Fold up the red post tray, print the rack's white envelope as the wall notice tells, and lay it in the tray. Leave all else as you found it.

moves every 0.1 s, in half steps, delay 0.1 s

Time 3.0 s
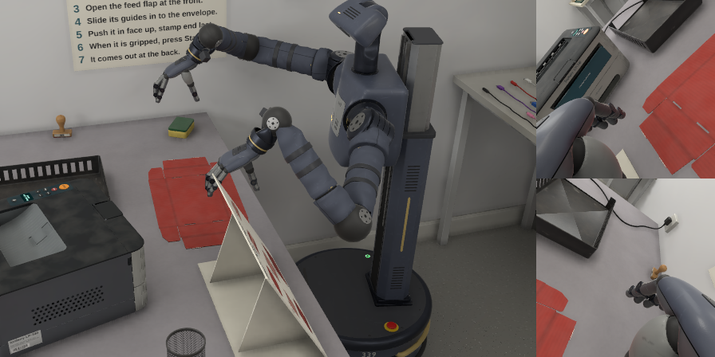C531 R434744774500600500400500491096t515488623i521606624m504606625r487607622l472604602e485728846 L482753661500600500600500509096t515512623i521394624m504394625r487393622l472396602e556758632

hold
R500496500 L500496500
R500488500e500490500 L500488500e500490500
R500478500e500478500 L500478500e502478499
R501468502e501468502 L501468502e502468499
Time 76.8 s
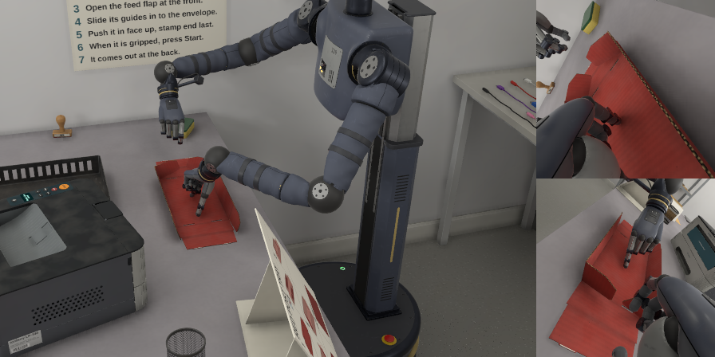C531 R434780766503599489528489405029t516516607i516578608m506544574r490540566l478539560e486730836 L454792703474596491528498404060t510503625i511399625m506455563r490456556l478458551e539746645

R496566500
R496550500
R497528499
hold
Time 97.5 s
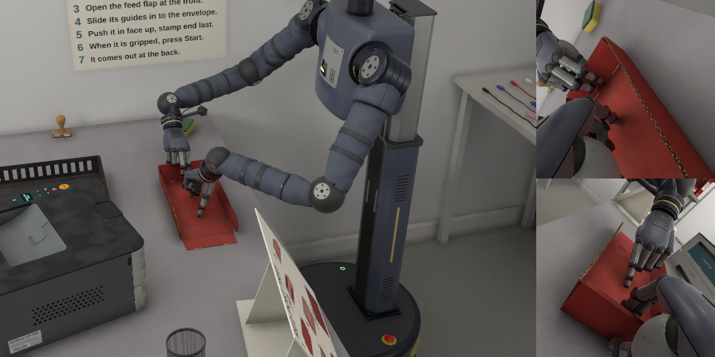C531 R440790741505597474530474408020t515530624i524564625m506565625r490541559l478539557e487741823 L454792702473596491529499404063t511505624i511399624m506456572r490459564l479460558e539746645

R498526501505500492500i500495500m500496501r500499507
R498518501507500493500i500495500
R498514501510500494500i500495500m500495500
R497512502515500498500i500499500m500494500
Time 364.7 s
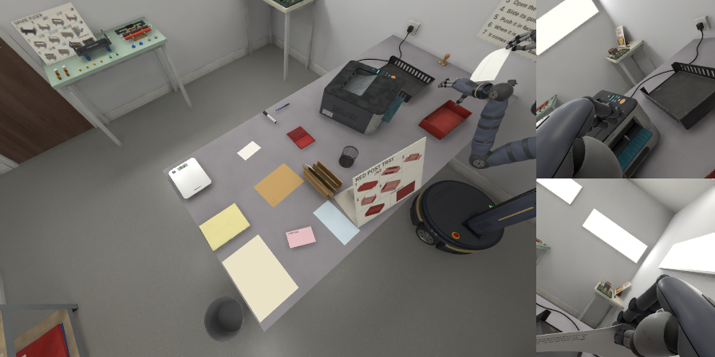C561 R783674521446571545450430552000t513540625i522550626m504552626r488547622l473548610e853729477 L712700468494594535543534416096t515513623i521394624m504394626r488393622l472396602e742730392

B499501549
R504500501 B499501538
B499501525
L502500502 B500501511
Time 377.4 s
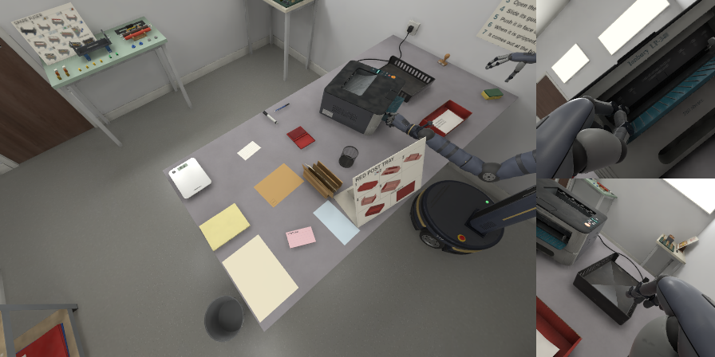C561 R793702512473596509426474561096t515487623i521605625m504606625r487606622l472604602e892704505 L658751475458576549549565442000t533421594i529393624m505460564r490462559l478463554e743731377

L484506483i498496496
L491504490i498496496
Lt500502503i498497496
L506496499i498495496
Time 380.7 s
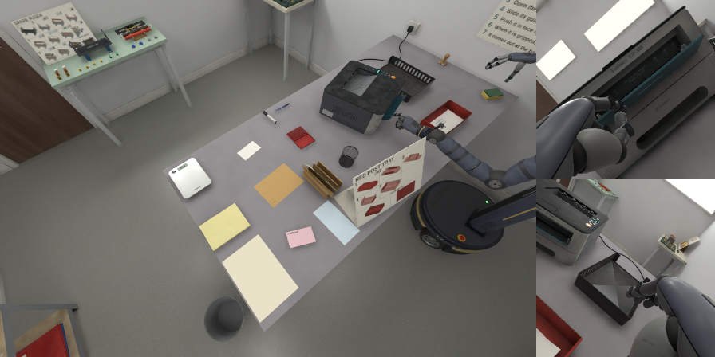C561 R793702512474596508426474562096t515487623i521605625m504606625r487606622l472604602e892704505 L673751472464581547549559436000t532422595i529391621m505460564r490462559l478463554e751735372

L480468513
L479474515
L481482515
L482488512
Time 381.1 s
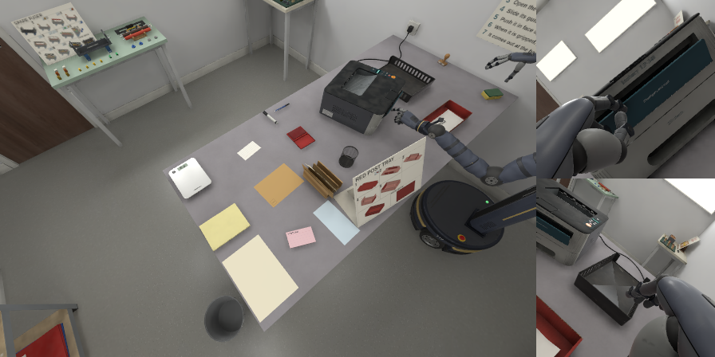C561 R793702512474596508426474562096t515487623i521605625m504606625r487606622l472604602e892704505 L669745476464581547549559436000t532422595i529390621m505460564r490462559l478463554e746733376

L486492511
L491494506
L512480491i500500501
L533464472i500499500
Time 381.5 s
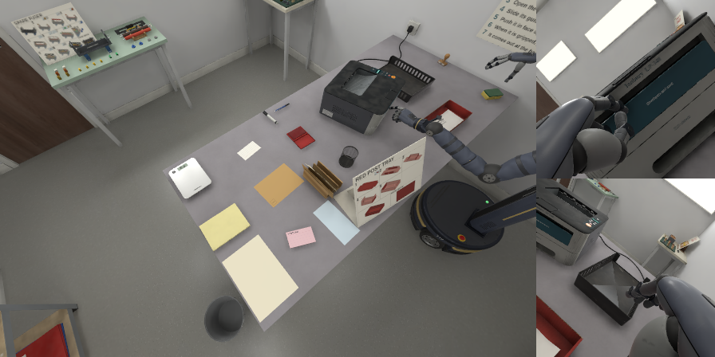C561 R793702512474596508426474562096t515487623i521605625m504606625r487606622l472604602e892704505 L667743477464581547549559436000t532422595i529392622m505460564r490462559l478463554e744732377

L540450458502494502500i500499500
L534438453505490505500
L527440457505490505500e524512470
L522448462505492503500e509506469
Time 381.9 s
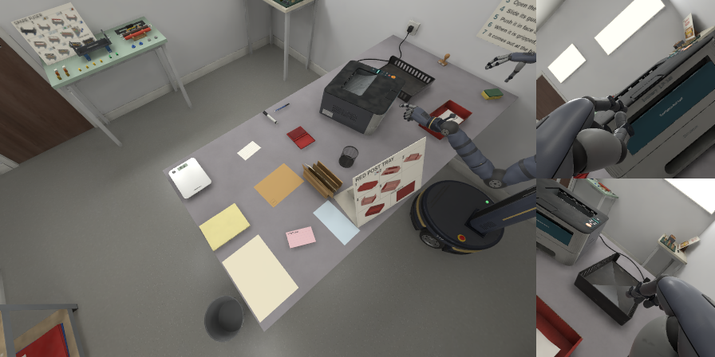C561 R793702512474596508426474562096t515487623i521605625m504606625r487606622l472604602e892704505 L675730467459578547551562441000t532422595i529390622m505460564r490462559l478463554e753736371

L516460470505494503500
L512470479
L508484490500498502500
L503496497
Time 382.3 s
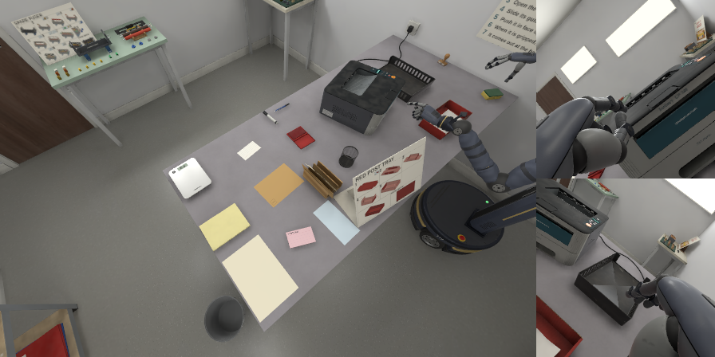C561 R793702512474596508426474562096t515487623i521605625m504606625r487606622l472604602e892704505 L678723462456576548552565444000t532422595i529390622m505460564r490462559l478463554e755736368

hold
hold
hold
hold
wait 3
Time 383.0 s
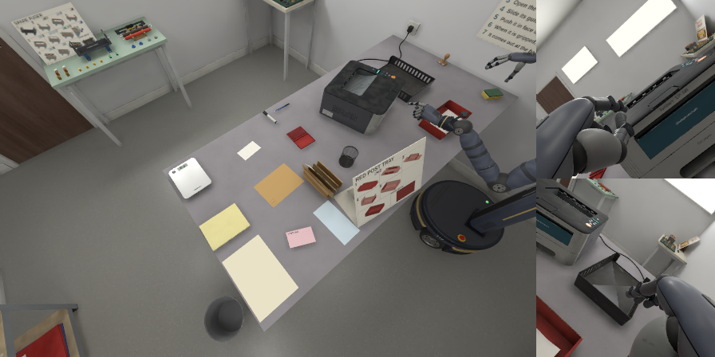C561 R793702512474596508426474562096t515487623i521605625m504606625r487606622l472604602e892704505 L678723462456576547552565444000t532422595i529390622m505460564r490462559l478463554e755737368

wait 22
Lt500509511i498501501m500501507r500501502
Lt496532526i496502502m500496531r500504517l502504507
Lt489567530i494503502m499473553r498484551l501500533
Lt486575517i494504502m499441550r497446559l497471551
Lt487557501m499446527r497430539l492433537
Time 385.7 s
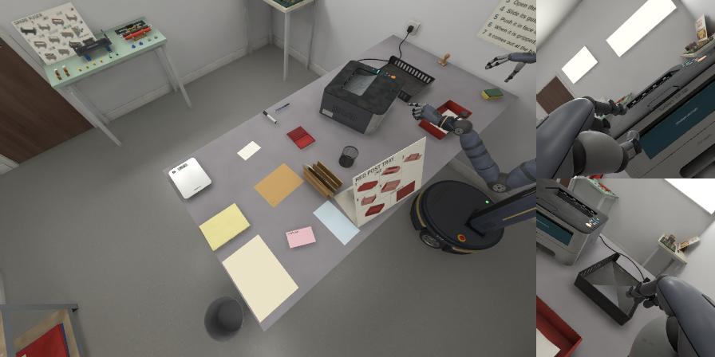C561 R793702512474596508426474562096t515487623i521605625m504606625r487606622l472604602e892704505 L678723462456576547552565444036t526470627i524392624m505446611r489459598l480467579e755737368

Lt492528495r499448510l493436512
Lm500483499l499467496
Lr500493498l500491496
Ll500495498
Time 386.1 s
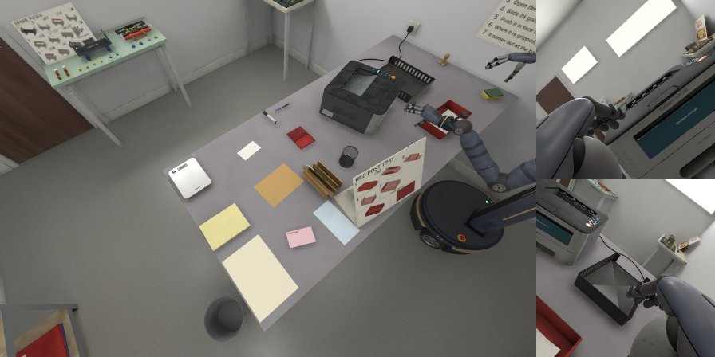C561 R793702512474596508426474562096t515487623i521605625m504606625r487606622l472604602e892704505 L678723462456576547552565444096t515512623i521395625m504397626r487395622l472400604e755737368

Lt500498501i500501501m500500499r500501500l500496498
L496484491498500498500t500487501i500509501m500510500r500510500l500505503
L489460480495502495500t500485501i500513501m500512500r500513500l500510505
L482432467490506492500i500512500m500513500r500512500l500510505
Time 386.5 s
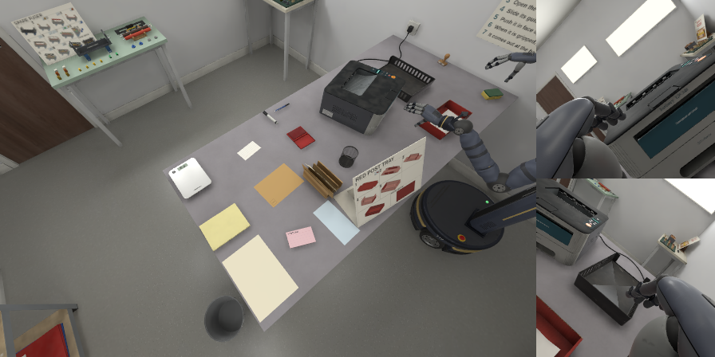C561 R793702512474596508426474562096t515487623i521605625m504606625r487606622l472604602e892704505 L678722461456577547552564443095t515509624i521399625m504397625r487398622l472399604e754736368

L477410454487506489500i500510499m500512500r500512500l501510503
L473398447485506489500i500511500m500512500r500512500l501511502
L473396445483508489500t500498498i500512500m500512500r500512500l500511500
L468404440483508488500t500490499i500506500m500510500r500505500
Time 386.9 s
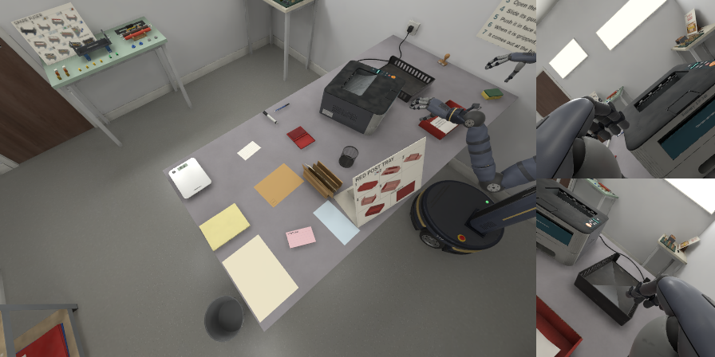C561 R792702512474596508426474562096t515487623i521605625m504606625r487606622l472604602e892704505 L673701450465585540554553434064t515496625i521417625m504416625r487417621l474417611e731724364

L460416431483508488500t500488500i500505500m500505500r500505500l499503498
L449438421483508488500t500499500i500501500m499500500r500504500l499501499
L439462411485506487500t500491499i500508499m500503499e454442468
L433484407485506489500t500496500i500502500m500502500e469456464
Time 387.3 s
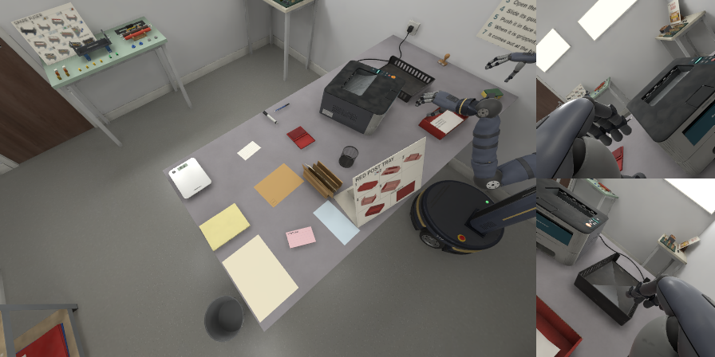C561 R793702513474596508426474562096t515487623i521605625m504606625r487606622l472604602e892704505 L665686436474591532554541426048t515487624i521423625m504423625r487423622l472422609e718712360

L431502405488506491500t500495500
L429512407488506491500t501490499i500504500m500503500
L429516407488506491500t500499500i500499500m500500501
L429518407488504491500m500499500
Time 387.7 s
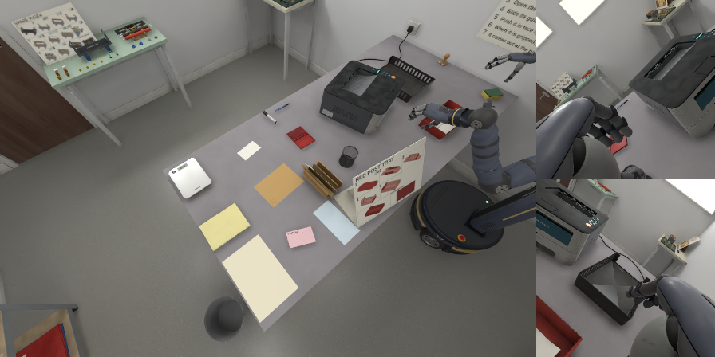C561 R793702512474596508425474562096t515487623i521605625m504606625r487606622l472604602e892704505 L651685415484596523553528420038t515480624i521427625m504426625r487424622l472423609e713703351

L431518407486504493500
L431516407486506493500
L429516407488504491500
L437526424488504492500
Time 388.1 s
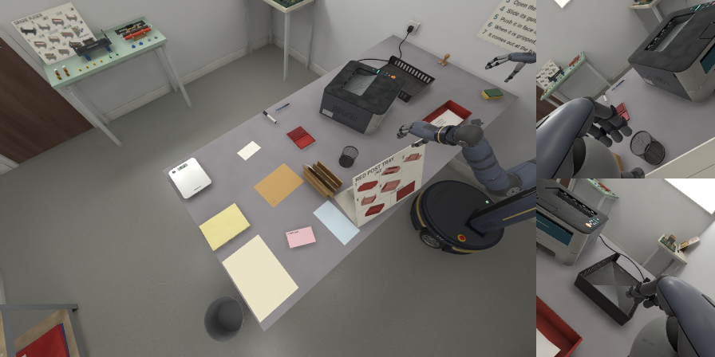C561 R793702512474596508426474562096t515487623i521605625m504606625r487606622l472604602e892704505 L634690391492599513550515415041t515481624i521425625m504425625r487424622l472423609e708689344

L453542449488504494500
L470550476491502496500
L483548498493500497500
L494532508494498499500
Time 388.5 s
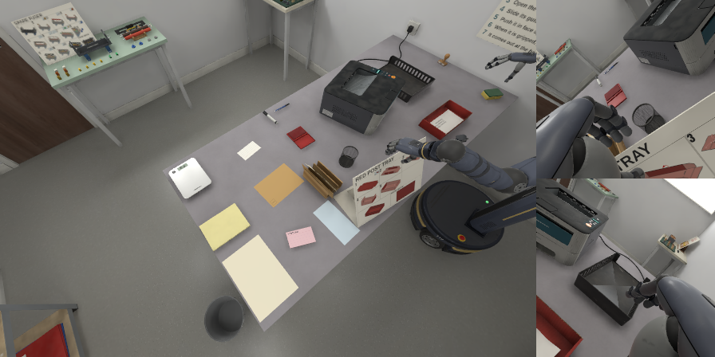C561 R792702512474596508426474562096t515487623i521605625m504606625r487606622l472604602e892704505 L625699381498600507549507413041t515481624i521425625m504425625r487424622l472423609e706685345

L499514504
hold
hold
hold
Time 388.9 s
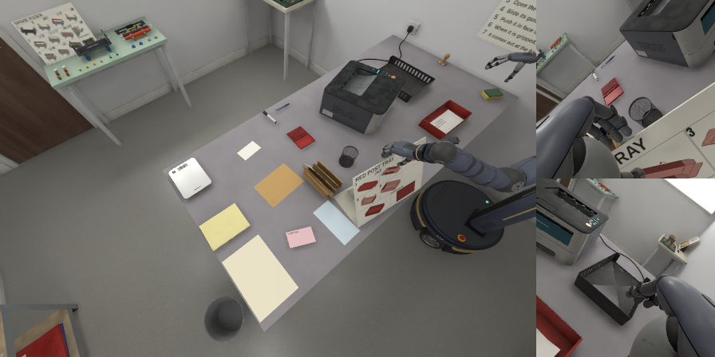C561 R793702512474596508425474562096t515487623i521605625m504606625r487606622l472604602e892704505 L624702382498600504550505413041t515481624i521425625m504425625r487424622l472423609e706686345

hold
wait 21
L502498502
L503500503
L503520503
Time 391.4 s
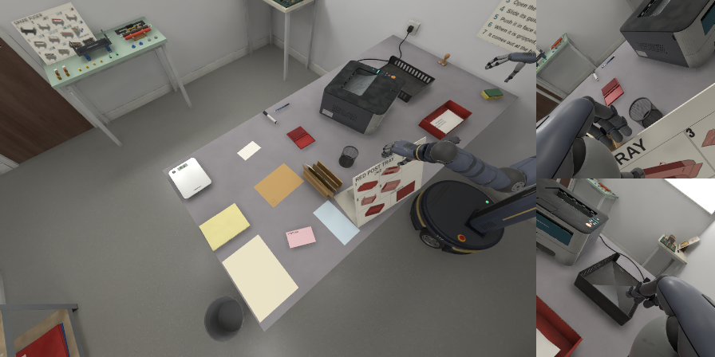C561 R792702512474596508426474562096t515487623i521605625m504606625r487606622l472604602e892704505 L625702382498600504550505413041t515481624i521425625m504425625r487424622l472423609e706686345

L500540502
L500538500
L500526498
L500514500502500502500
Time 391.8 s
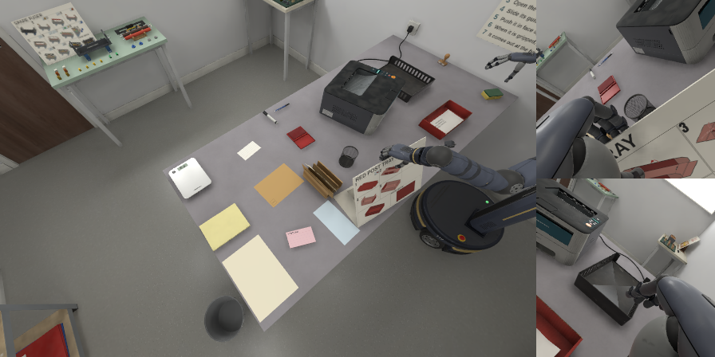C561 R792702512474596508425474562096t515487623i521605625m504606625r487606622l472604602e892704505 L625709382498600504550505413041t515481624i521425625m504425625r487424622l472423609e707689345

L500508500
hold
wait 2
Lt500496500i500505500m500505500r500505500l500506500
hold
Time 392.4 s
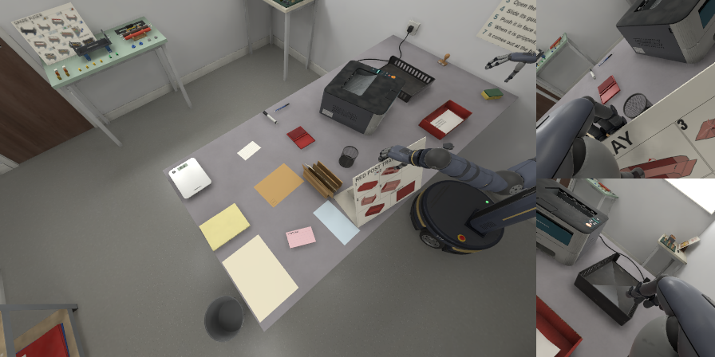C561 R792702512474596508426474562096t515487623i521605625m504606625r487606622l472604602e892704505 L625710382497600505550506413041t515481624i521425625m504425625r487424622l472423609e708690345

Lt500496500i500505500m500505500r500505500l500506500
Lt500497500i500504500m500505500r500505500l501505500
Lt500497500i500504500m500505500r500505500l501505500
Lt500497500i500505500m500505500r500505500l500505500
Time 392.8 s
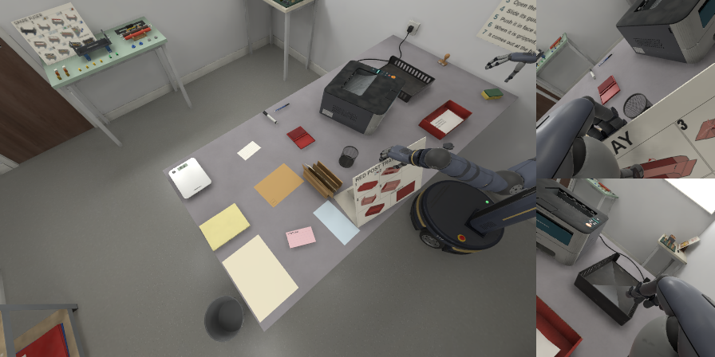C561 R792702512474596508426474562096t515487623i521605625m504606625r487606622l472604602e892704505 L625710382497600505550506413030t515476624i521431625m504431625r487431622l472430609e708690345

Lt500497500i500505500m500505500r500505500l500505500
Lt500496500i500505500m500505500r500505500l500499500
Lt500496500i500505500m500505500r500505500
Lt500496500i500505500m500505500r500505500
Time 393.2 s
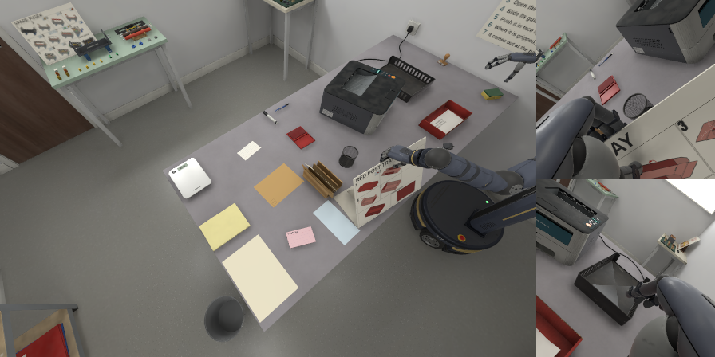C561 R792702512474596508426474562096t515487623i521605625m504606625r487606622l472604602e892704505 L625710383497600505550506413018t515472624i521438625m504439625r487438622l472434609e708690345

Lt500496500i500505500m500505500r500505500
Lt499496500m500505500r500505500
Lt499496500i500499500m500505500r500505500
Lt500496500m500505500r500505500
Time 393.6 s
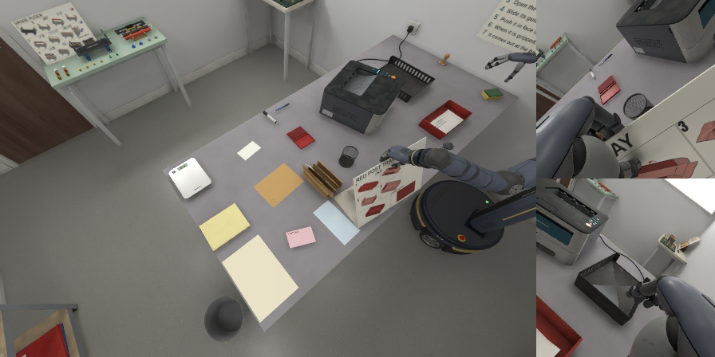C561 R792702512474596508426474562096t515487623i521605625m504606625r487606622l472604602e892704505 L625710383497600505550506413008t515467624i521443626m504445625r487445622l472432609e708690345

Lt500496500i500499500r500502500
Lt500497499i500503499m500501499r500502499
Lt502483493i500511496m501504497r501504498l500501500
Lt504470486i499517493m501508495r501506497
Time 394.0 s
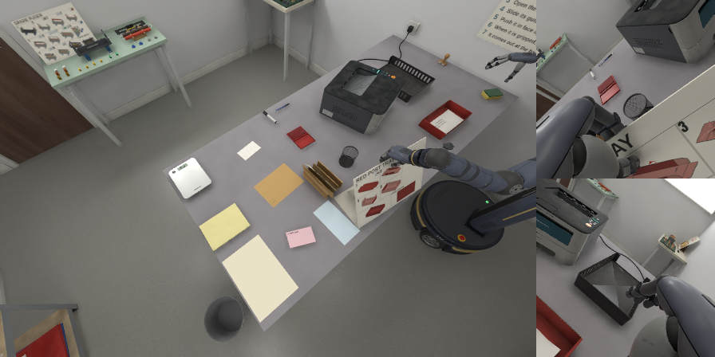C561 R792702512474596508426474562096t515487623i521605625m504606625r487606622l472604602e892704505 L625710382497600505550506413005t515465624i521443625m504447625r487446622l472432609e708690345

Lt505465481i499517492m501510494r501507497l501502500
L502498502500500500500i499515494l501502500
L500498502t504467482i499514494
Lt504468483m500510494l500502500
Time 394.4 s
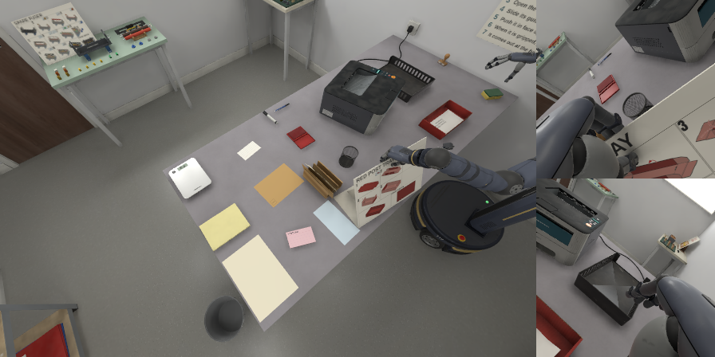C561 R792702512474596508425474561096t515487623i521605625m504606625r487606622l472604602e892704505 L625710382498600504549505413000t515462623i522447624m505448625r487447622l472434609e707690345

Lr502507497
L500500500l500502500
hold
hold
Ll500502500
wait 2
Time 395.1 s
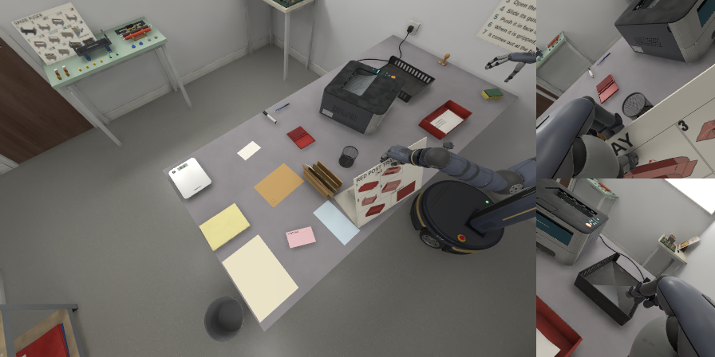C561 R792702512474596508426474562096t515487623i521605625m504606625r487606622l472604602e892704505 L625710382498600504549504413000t516462623i522447623m506448624r488447622l472438609e707690345

Li498513494l501502500
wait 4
L511496495502498502500t504468483r500507496l501503499
L522492489502494502500
L527490482502492502500
L530488477500492502500
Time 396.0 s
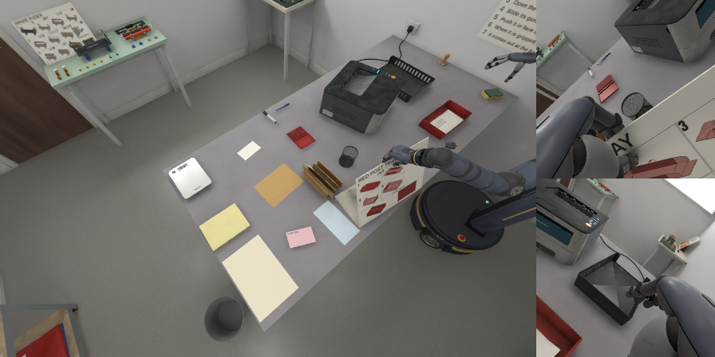C561 R792702512474596508425474562096t515487623i521605625m504606625r487606622l472604602e892704505 L627709381498600504551505414000t516462623i522447623m506448624r487447621l473439609e709691343

L530484469
L528480461
L528478453502498502500e518512473
L529478448
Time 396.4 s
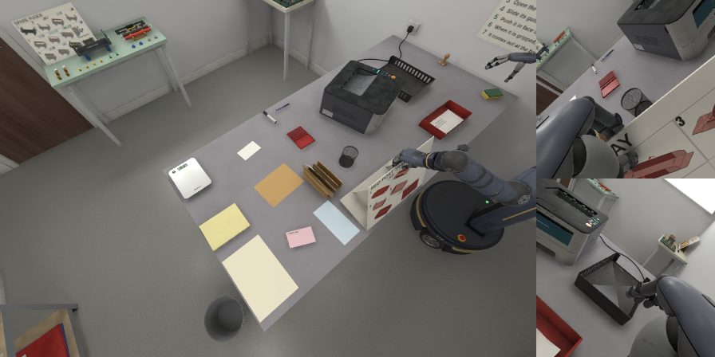C561 R792702512474596508425474562096t515487623i521605625m504606625r487606622l472604602e892704505 L634706373497600504554505416000t516460623i522447624m506449624r487448620l473441609e715695334

L528480451500500500500i498514494m499512494r501505498l499500500
L525478457
L517474474
L506468490t503467483i496516493m503509496r501502500
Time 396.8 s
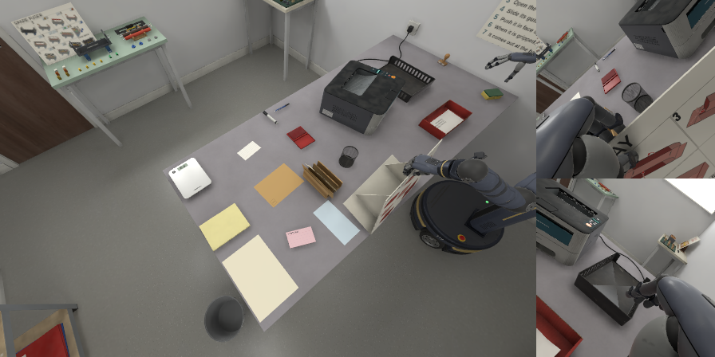C561 R792702512474596508425474562096t515487623i521605625m504606625r487606622l472604602e892704505 L640702364497600505554506416000t517460623i523447624m502451624r488451619l473441608e717696330

L500458500
L500452502i498518492m503510495r500501500
L502466500t501470484i501521491m502512494r500502499
hold
